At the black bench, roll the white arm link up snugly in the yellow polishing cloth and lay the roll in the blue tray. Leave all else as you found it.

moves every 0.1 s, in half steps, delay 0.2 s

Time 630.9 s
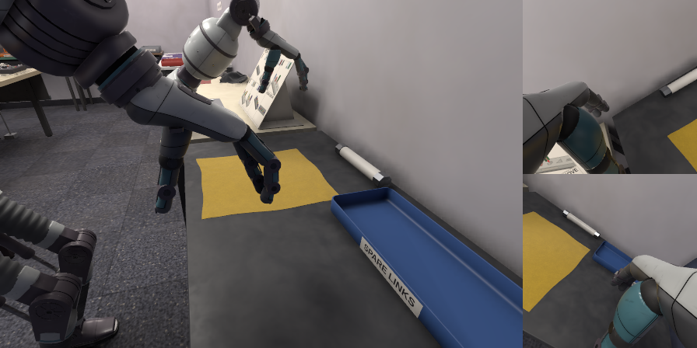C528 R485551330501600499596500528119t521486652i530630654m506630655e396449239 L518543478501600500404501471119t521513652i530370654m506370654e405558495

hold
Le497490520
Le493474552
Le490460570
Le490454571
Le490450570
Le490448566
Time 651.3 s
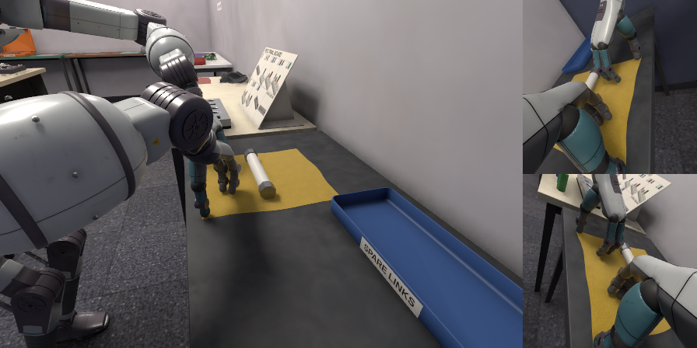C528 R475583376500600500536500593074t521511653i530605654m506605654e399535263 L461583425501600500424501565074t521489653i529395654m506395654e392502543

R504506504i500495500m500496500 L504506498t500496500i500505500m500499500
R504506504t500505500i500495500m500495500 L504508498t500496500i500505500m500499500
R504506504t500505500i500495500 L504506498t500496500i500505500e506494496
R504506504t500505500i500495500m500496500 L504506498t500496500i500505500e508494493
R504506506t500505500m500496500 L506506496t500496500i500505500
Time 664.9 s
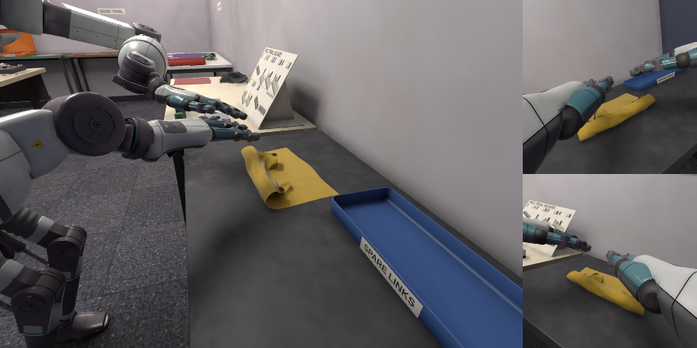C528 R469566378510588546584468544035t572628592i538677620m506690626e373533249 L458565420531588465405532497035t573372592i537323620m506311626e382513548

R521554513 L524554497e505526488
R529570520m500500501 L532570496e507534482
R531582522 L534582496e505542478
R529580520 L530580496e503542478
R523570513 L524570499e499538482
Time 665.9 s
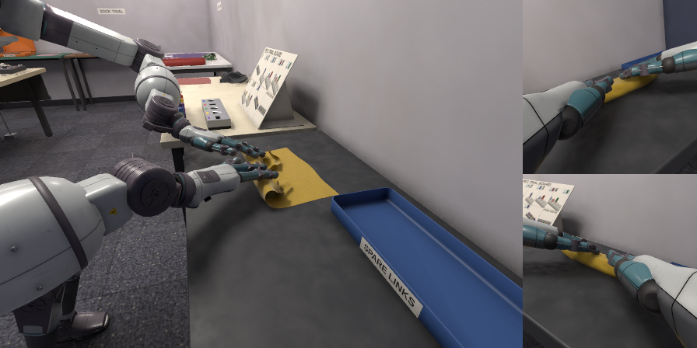C528 R482595385510588546584468544036t572628592i538677619m506691624e378553264 L472594419531588465406533498036t573372592i538323619m507308623e384528540

R553514515 L555514515m498503504e517492491
R555510513m498497504 L555510515e519492489
R553514513 L555516515m497505505e519492489
R555514513m497495505 L555514515m497505505e519492487
R555516515m497496505 L555514515m497505506e519492487
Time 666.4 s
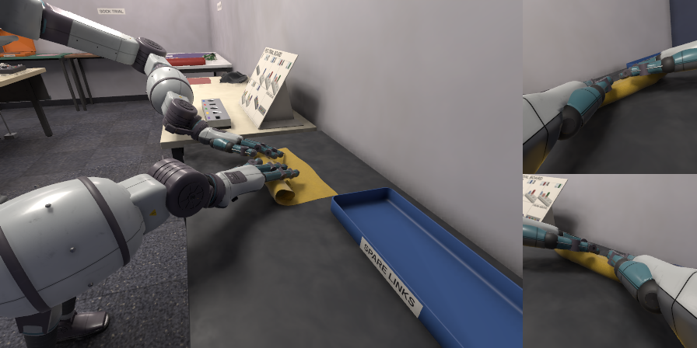C528 R497596389511588546583467544036t572628592i538678619m508691624e388556271 L488596424532588466406534498035t573372592i538323620m507310624e389526537

R557516516 L555514513e519494485
R555514513 L555514515m498504505e519494485
R555516513m499497503 L555516515m498503504e521494483
R551506513 L551508513e519492485
R543498513m500499500 L545500511m499501501e517488489
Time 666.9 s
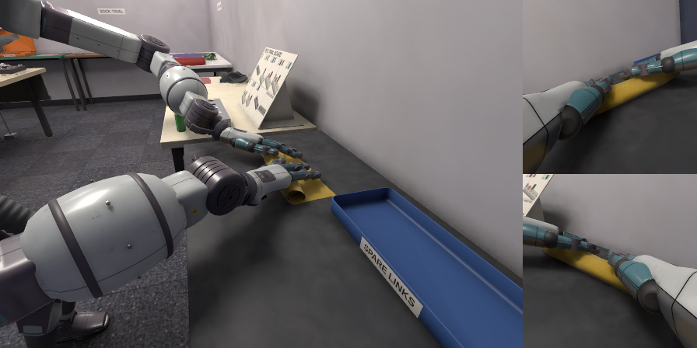C528 R511597393511588546583467544034t572628592i538678619m505688628e398557280 L501597427532588466406533498034t573372592i537323620m505312628e394523533

R532474508m500501499 L532478508m499500500e514478497
R516456505m501502498 L516458503m501499499e508470504
R496448500m501502498 L498448500m502498497e501468512
R476452495 L480452495m502498497e495472518
R449470485 L453470487e485488521
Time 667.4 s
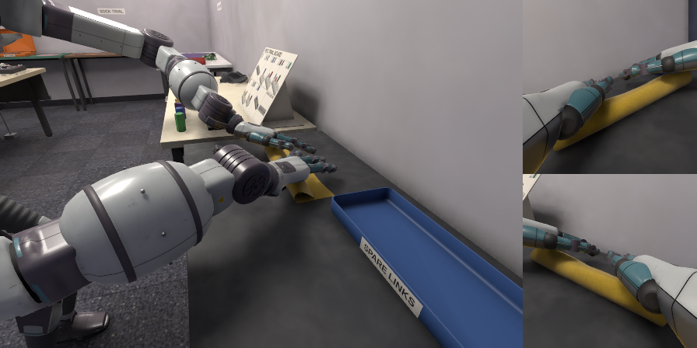C528 R517590395510588546584468544035t572628592i538678619m506688627e404555283 L508590429531588465405532497034t573372592i537323620m505312628e397517533

R429482480 L431480482e474500524
R415494479500500500500 L417492479e470510524
R417496479 L417496477e473514520
R437500484 L437500482e481512515
R463500490 L463500490e490506507
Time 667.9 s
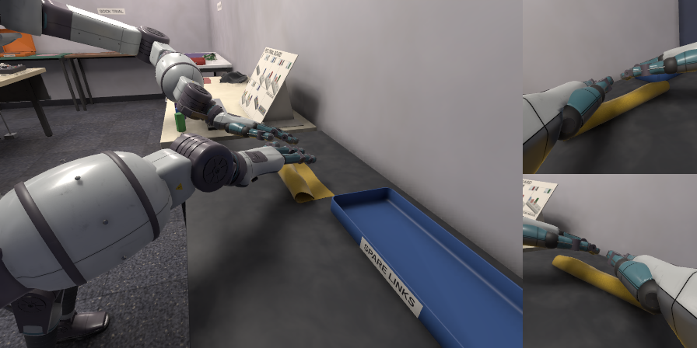C528 R499585390511588546584467543035t572628592i538678619m506689626e392553271 L490585424531588465405533497035t573372592i537323620m506311626e391518539

R484502495 L484504497e496500504
hold
L500502498
hold
R500500500
